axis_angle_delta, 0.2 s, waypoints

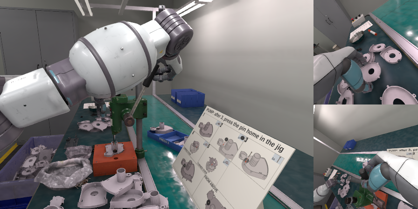R 913 -170 1173, -44 79 -43, 89 31 -34, 19, tips 22 40 152, 30 81 155, 6 78 154. L 722 559 792, 0 0 -100, 15 -99 0, 67, tips 22 -14 153, 34 -101 155, 9 -102 154. Base. Camera 724 -904 1231, 26 94 -23, 96 -27 1

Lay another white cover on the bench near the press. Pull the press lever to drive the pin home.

right position: -2.7 0.0 1.2; rotation: -0.02 -1.00 0.00 6.5; gripper: 0.4; thumb: 0.2 1.8 -0.6; index: -0.1 -1.4 -0.4; middle: 0.1 -0.7 -0.2
left position: 0.0 -0.4 2.4; rotation: -0.38 -0.23 -0.89 1.1; gripper: 5.2; thumb: 0.1 -1.1 -0.1; index: -0.1 0.6 -0.1; middle: 0.0 0.5 -0.1
base: 0.0 0.0 0.0
